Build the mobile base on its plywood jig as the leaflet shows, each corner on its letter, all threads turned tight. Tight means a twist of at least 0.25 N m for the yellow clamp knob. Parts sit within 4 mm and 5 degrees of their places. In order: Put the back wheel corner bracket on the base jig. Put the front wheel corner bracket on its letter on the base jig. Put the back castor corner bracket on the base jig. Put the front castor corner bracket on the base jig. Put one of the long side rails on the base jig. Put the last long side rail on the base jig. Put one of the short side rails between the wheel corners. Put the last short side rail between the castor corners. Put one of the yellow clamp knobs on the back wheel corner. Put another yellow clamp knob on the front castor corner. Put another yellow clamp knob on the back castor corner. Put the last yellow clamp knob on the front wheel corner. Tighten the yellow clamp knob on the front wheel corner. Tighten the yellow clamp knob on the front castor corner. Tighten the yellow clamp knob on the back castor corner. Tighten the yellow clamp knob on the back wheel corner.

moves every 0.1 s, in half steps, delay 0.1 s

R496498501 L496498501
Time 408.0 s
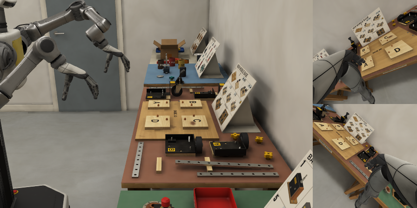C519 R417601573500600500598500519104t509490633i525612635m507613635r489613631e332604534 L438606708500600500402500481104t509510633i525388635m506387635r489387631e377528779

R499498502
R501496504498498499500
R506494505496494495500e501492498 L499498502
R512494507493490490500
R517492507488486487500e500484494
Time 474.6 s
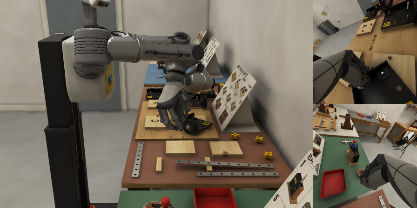C519 R514608507528596495436515425000t518545634i526555636m506556634r489555631e452537481 L528660655509599490571486431000t517459634i530445635m507444634r488444631e526571713

L497498503494500495500t504470487
L497498503493500492500t504470487
L497498503491500490500t503470487
L497496503491500490500t503470487
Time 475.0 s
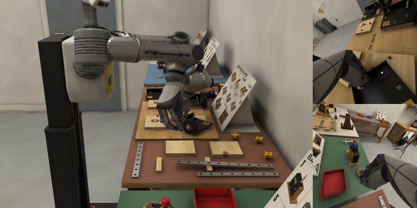C519 R514608507528596495436515425000t518545634i526555636m506556634r489555631e452537481 L528660655513598487570482431000t517459634i518445635m506444634r488445630e526570715

L497496503491500492500t503470486
L497496503491500492500t503470486
L497494503489498491500t502470486i503518492
L497494503491498490500t502470486
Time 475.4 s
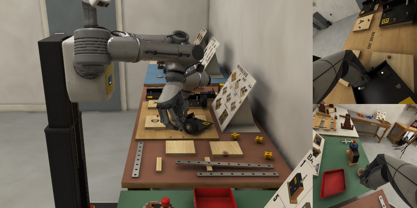C519 R514608508528596495436515425000t518545634i526555636m506556634r489555631e452537481 L528660655518596481568473432000t517459634i518444635m506444634r488445630e525569719

L497494503491500490500t502470486i502518492
L495494504491500490500t502470486
L497492503491500492500t501470486i500517492
L497488503494500494500t501470486i497515493
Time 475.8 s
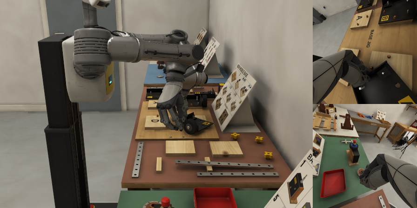C519 R514608507528596495436515425000t518545634i526555636m506556634r489555631e452537481 L528660655525594475567465434000t517460634i525444636m507443635r488445630e523569723

L497480503494500495500t502469486i495513494
L497472503t502469486i494511495
L497464503497500497500t502469486i494512494
L498460501t502470486i496516493
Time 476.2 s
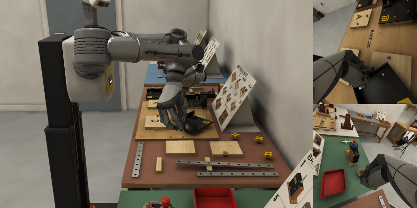C519 R514608507528596495436515425000t518545634i526555636m506556634r489555631e451537481 L528657655526593473566462435001t517460634i525443636m507442635r488444631e522567725

L496460501t502470486i497518492m499509496r500501500
L497468503t501470486
L497480503t501470487i495517493
Lt502469487i492510496r501505498
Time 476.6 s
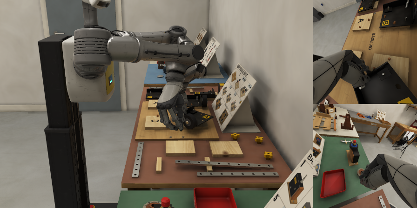C519 R514608507528596495436515425000t518545634i526555636m506556634r489555631e451537481 L528651655526593473566462435001t517461634i530446635m506442635r488442632e522563726

Lt502469486i493512495
Lt502470487i496518492
Lt502471486i496520491r500501500
Lt502471487i495519492
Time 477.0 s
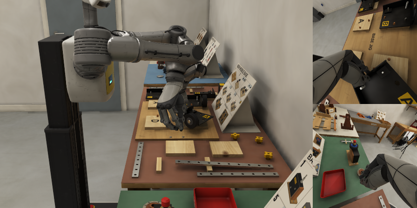C519 R514608508528596495436514425000t518545634i526555636m506556634r489555631e452537481 L528650655526593473566462435001t517459634i527442636m505442636r489445631e522563726

Lt502470486r500503499
L497494503496500495500t501471487i499520491
Lt501470486i494518492
Lt502469486i495515493
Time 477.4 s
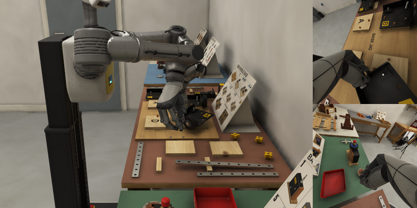C519 R514608508528596495436515425000t518545634i526555636m506556634r489555631e451537481 L528650655527592473566462435001t517460634i527444636m506442635r489443631e522563726

L497492503t502470486i497519491
L494484508497502497500t502470486
L493476517497504497500t502469486i494515493
L487474533498508499500t502469486i492512495
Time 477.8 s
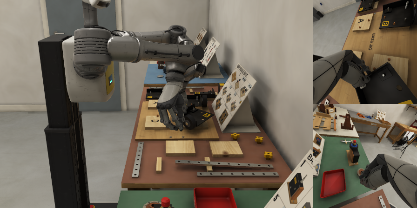C519 R514608507528596495436515425000t518545634i526555636m506556634r489555631e451537481 L528650655527592472565461435001t517461634i530446635m506442635r489444631e522562727

L480478546498512499500t502469486
Re507502502 L478484553498514499500t502469486i493515493e477480541
L477488555499514498500t502469486i495518492
L476488553499514498500t502470486i496519491r500501500
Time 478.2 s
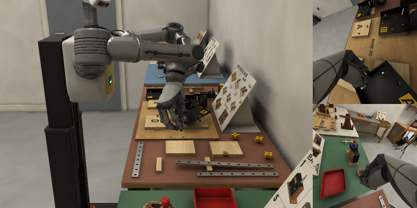C519 R514608508528596495436515425000t518545634i526555636m506556634r489555631e451537481 L525646663524592471560462430001t517460634i525442636m505442635r489445631e518559734

L476490553498514501500t502470486
L478492553498514501500t502470487
L479494554499514498500t502469487i495517493r500503499
L479494554499514498500t502469487
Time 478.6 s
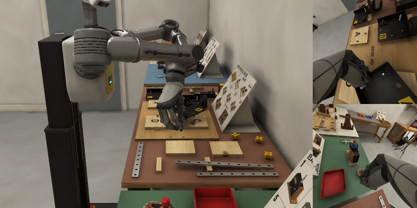C519 R514608508528596495436515425000t518545634i526555636m506556634r489555631e451537481 L521646674520593469554463424001t517460634i527444636m506442635r489444631e512556743

L477494555498516499500t502469486
L474494564498518501500t503468486i491514493r500505498
Re505500503 L469494578498520501500t503468486e440480558
L465494590498524499500t503468486i492515493e420472566
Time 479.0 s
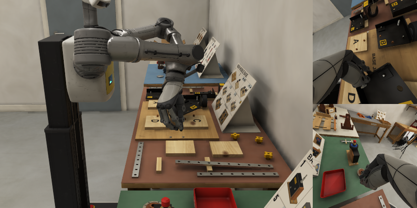C519 R514608508528596495436515425000t518545634i526555636m506556634r489555631e451537481 L516646685516593467545464418001t517461635i529445636m506442635r489443632e503554753

L461494598496526499500t503469486i495518491r500503499
L459494600496526499500t503470486i496520491r500501500
L459494598496526499500t503470486
L463494593496526499500t503469486r500503499
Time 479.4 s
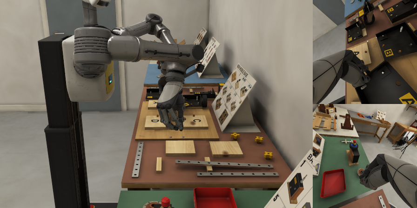C519 R514608508528596495436515425000t518545634i526555636m506556634r489555631e452536481 L509646705508593465530464412001t517460634i527443636m506443635r489445631e485549767

L465496586496524501500t503469486
L471496576496522499500t503469486
L473496569496518499500t503469486m500508496r500504498
L474496564496518499500t503469486
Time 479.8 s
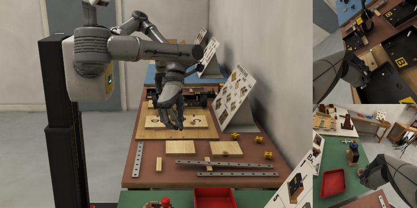C519 R514608508528596495436514425000t518545634i526555636m506556634r489555631e452536481 L502646723501593462514463408001t517461634i529444636m506443635r489445632e463545777

L473498563494516500500t503469486
L473500563494516500500t503469486i492519491
L475502562493516498500t504469486
L474508560493516498500t504469486
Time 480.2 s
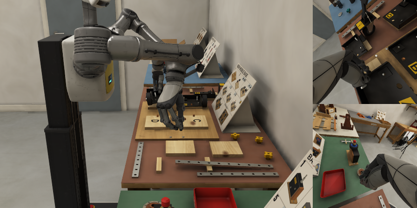C519 R514608508528596495436514425000t518545634i526555636m506556634r489555631e452537481 L496647737495592460501460408001t517460634i526443636m506443635r489445631e444541780

L477516555494516500500t504469486r500502499
L483522541496512499500t504469486
L490522522496506499500t504469486
L496512507t503469486
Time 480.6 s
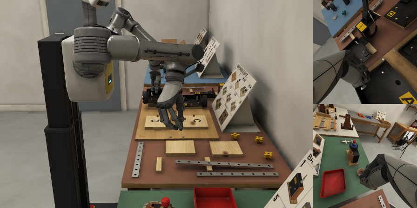C519 R514608508528596495436514425000t518545634i526555636m506556634r489555631e452537481 L493651747492591459493459409001t517460634i524443636m506443635r489446631e438540780

Lt503469486
R497500497 Lt503469486r500501500
Lt503469486
Lt503469486
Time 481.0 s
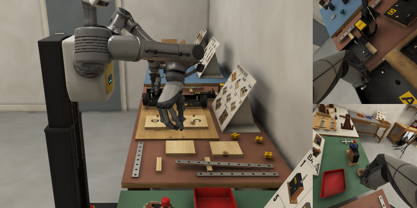C519 R514608508528596495436514425000t518545634i526555636m506556634r489555631e452537481 L493654748492591459492458409001t517460634i524442636m506443635r489446631e439541780

Lt503469486
Lt503469486
Lt503469486
Lt503469486
Lt503469486
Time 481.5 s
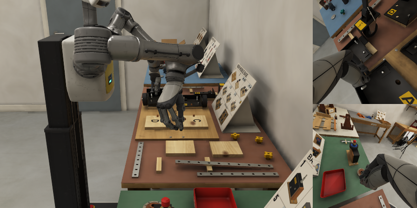C519 R514608508528596495436514425000t518545634i526555636m506556634r489555631e452537481 L493654748492591459492458409001t517460634i524442636m506443635r489446631e439541780

L497494497t503469486
L498492494t503469486
L498492494t503469486
Lt503469486
Lt503469486m500507497
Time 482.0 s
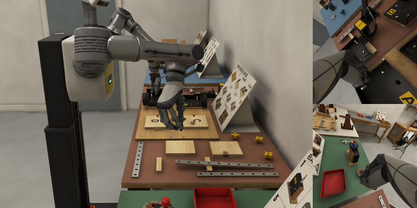C519 R514608508528596495436514425000t518545634i526555636m506556634r489555631e452537481 L493654747492591459492458409001t517460634i524442636m506443635r489446631e439541780

Lt503469486
L498494499496500501500t503469486
L498492499497500503500t502469486
L498492501495500506500t502469486
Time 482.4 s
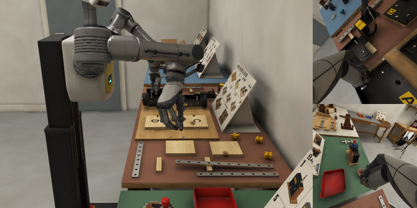C519 R514608508528596495436514425000t518545634i526555636m506556634r489555631e452537481 L493654747491591459492458409001t517460634i524442636m506443635r489446631e439541780

L500492500494500508500t502469486
L500492500495498510500t502469486
L500496500496498507500t502469486
L500500500495500506500t502469486
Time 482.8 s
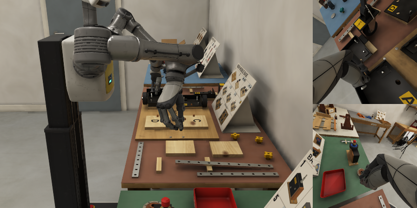C519 R514608508528596495436514425000t518545634i526555636m506556634r489555631e452537481 L493653748486590458496457410001t517460634i524442636m506443635r489446631e441541780

L498506501t502470486
L498510499496500501500t502469486
L498510499t502470486
L498510499t502470486
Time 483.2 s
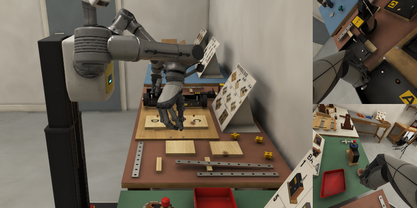C519 R514608508528596495436514425000t518545634i526555636m506556634r489555631e452537481 L493657748485589458496457410001t517460634i524442636m506443635r489446631e444543780

L498510499t502470486
L498508499t502470486
L498502499t502470486
Lt501471486
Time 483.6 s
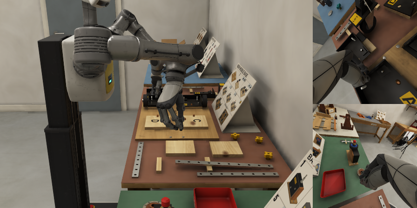C519 R514608508528596495436514425000t518545634i526555636m506556634r489555631e452537481 L493659748485589457496456410000t517459634i524442636m506443635r489446631e446544781

Lt501471486
Lt501470486
Lt501470486
Lt501470487
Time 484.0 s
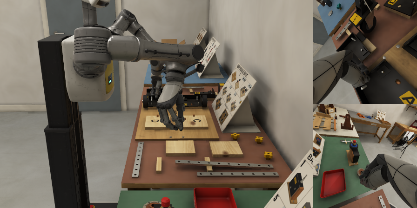C519 R514608508528596495436514425000t518545634i526555636m506556634r489555631e452537481 L493659748485589458496457410001t517460634i524442636m506443635r489446631e446544781

Lt501470487
Lt501470487
L497500497501500502500t501478492i498515494m500505498
Lt500494498i500504498m500502499r500501500
Lt500500499i500499500m500499500r500499500
Lt500500499
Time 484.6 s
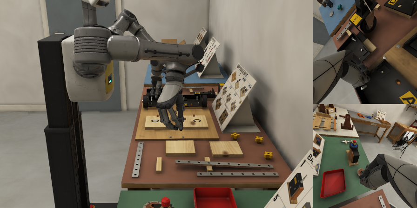C519 R514608508528596495436514425000t518545634i526555636m506556634r489555631e452537481 L493659748484590459496458409002t517460634i525442636m506443635r489446631e447544780

Lt500500499i499499500m500498500r500498500
L498500499t500501500r500498500
Lt500503500i499497499m500496500r500496500
Lt499507500i500489500m500492500r500492500
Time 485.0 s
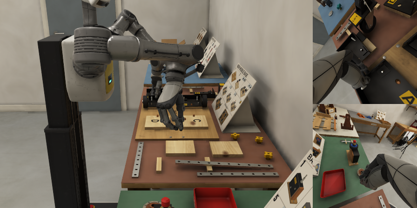C519 R514608508528596495436514425000t518545634i526555636m506556634r489555631e452537481 L493659748484589458496457410006t516462634i524439637m506441635r489444631e446544781

Lt499509500i500488498m500490500r500491500
Li501491499m500491500r500492500
Lt500502500i501497499r500491500
hold
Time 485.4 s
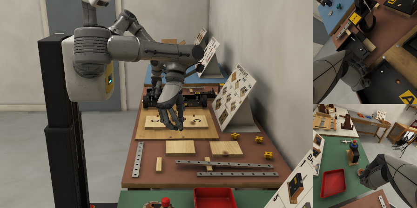C519 R514608508528596495436514425000t518545634i526555636m506556634r489555631e452537481 L493659748484589458496457410024t515470634i524428635m506431635r489435631e446544781

L498496501m501499500
L498490501i500501500
L499482498
L499468498
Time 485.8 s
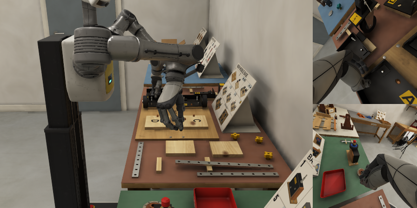C519 R514608508528596495436514425000t518545634i526555636m506556634r489555631e452537481 L492658748484589458497457410025t515470634i525428635m507429635r489429631e445544780

L498460499
L498462501
L498474501
L498486501
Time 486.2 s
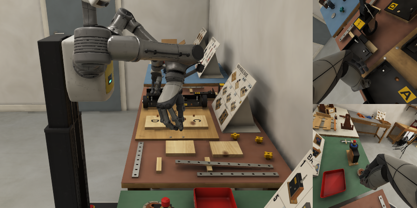C519 R514608508528596495436514425000t518545634i526555636m506556634r489555631e452537481 L493651748484589458497457410025t515470634i525429635m507428635r489429631e441541780

hold
hold
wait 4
L500500500
L501500502
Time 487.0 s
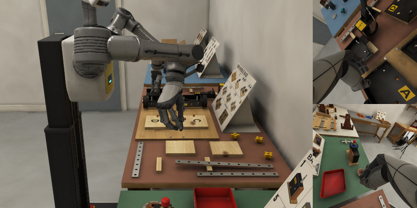C519 R514608508528596495436514425000t518545634i526555636m506556634r489555631e452537481 L493650748484589458496457410025t515470634i525429635m507428635r489429631e440541780

hold
hold
L498496499499500498500t500502500i500498500m500499500r500498500
L498486499501498496500t499505500i500495500m500495500r500494500
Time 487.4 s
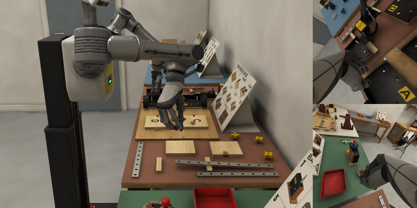C519 R514608508528596495436514425000t518545634i526555636m506556634r489555631e452537481 L493651748484589458496457410025t515470634i525429635m507428635r489429631e441541780

L496470501503496491500t499508500i500492500m500492500r500491500
L497442503510488484500t498510500i500490500m500490500r500489500e447488497
L496424507513476481500t498511500i500489500m500489500r500489500e434490495
L501426510512462486500t498511500i500489500m500489500r500489500e456492494
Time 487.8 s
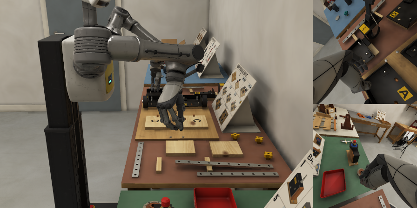C519 R514608508528596495436514425000t518545634i526555636m506556634r489555631e452537481 L493645749491591460497460408040t514477634i525421635m507421635r489420631e434539780

L506444519511450497500t498511500i500489500m500489500r500489500
L511468522510444505500t498511500i500489501m500489500r500489500
L514482525507442510500t498510500i500490500m500490500r500490500
L514492525504440513500r500494500
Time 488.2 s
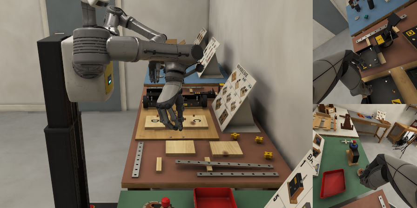C519 R514608508528596495436515425000t518545634i526555636m506556634r489555631e452537481 L495633752507595468525467409068t512491634i525407635m507407635r489406631e430538779

L512496526503440516500i500497500
L511498524503442516500
L511498524502442514500
L511498524503440511500
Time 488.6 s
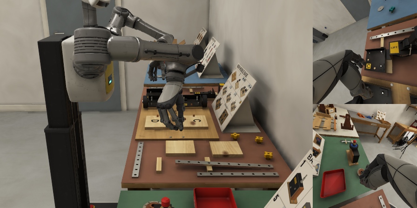C519 R514608508528596495436514425000t518545634i526555636m506556634r489555631e452537481 L498632758510596475568475431081t511498634i525400635m507401635r489400631e441539780

L512500526503440511500
L512500526502442512500
L512500526502442512500
L511498524501442510500
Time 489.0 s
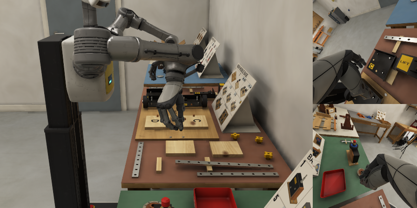C519 R514608508528596495436514425000t518545634i526555636m506556634r489555631e452537481 L501632763511598481590483461081t511498634i525400636m507401635r489400631e446541780

L511498524501440510500
L512498526501440510500
L514498525501440510500
L513498523500442508500e520508498
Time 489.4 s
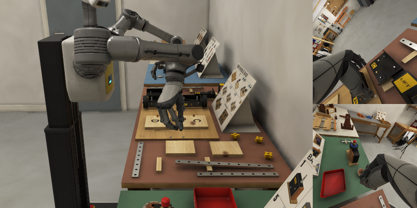C519 R514608508528596495436514425000t518545634i526555636m506556634r489555631e452537481 L504632769510599486600491503081t511498634i525400636m507401635r489400631e450543780

L512500526500440508500e516504497
L512498526501440510500
L512498526501440510500
L513498523503440510500
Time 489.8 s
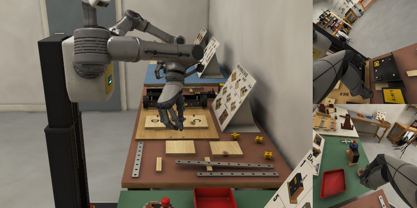C519 R514608508528596495436514425000t518545634i526555636m506556634r489555631e452537481 L507632774507599490589498545081t511498634i525400636m507401635r489400631e453545779

L513498523502442508500
L511498522502446508500
L508498520502452506500
L507500517504458505500
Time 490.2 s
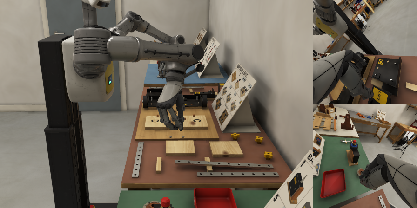C519 R514608508528596495436514425000t518545634i526555636m506556634r489555631e452537481 L510632779503600494563503577081t511498634i525400636m507401635r489400631e454547779

L507500515504464505500
L506500513503466503500
L506500513503468503500
L506500513503468503500
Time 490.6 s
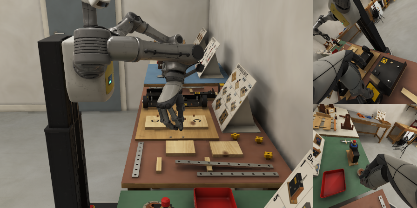C519 R514608508528596495436514425000t518545634i526555636m506556634r489555631e452537481 L512632783501600497539503592081t511498634i525400636m507401635r489400631e454548780

L506502513503466503500
L506506513503466503500
L506510513503468503500
L505516509502476501500
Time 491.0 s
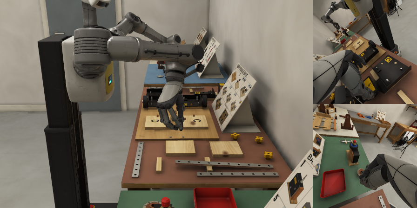C519 R514608508528596495436514425000t518545634i526555636m506556634r489555631e452537481 L514633786498600498516502599081t511498634i525400636m507401635r489400631e453549780

L502520506502484501500
L501514502502492499500
hold
hold
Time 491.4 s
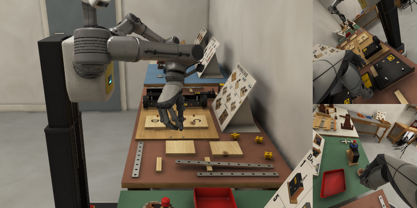C519 R514608508528596495436514425000t518545634i526555636m506556634r489555631e452537481 L515637788497600500503500600081t511498634i525400636m507401635r489400631e453550780

hold
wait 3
L497496497
hold
hold
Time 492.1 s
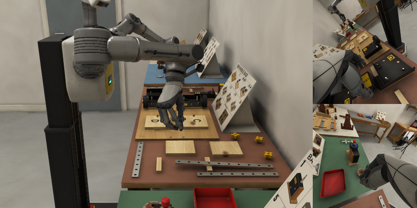C519 R514608508528596495436514425000t518545634i526555636m506556634r489555631e452537481 L515637787497600500503500600081t511498634i525400636m507401635r489400631e452550780

hold
L501506498
L505516494500498500500
L506528494
L508534493
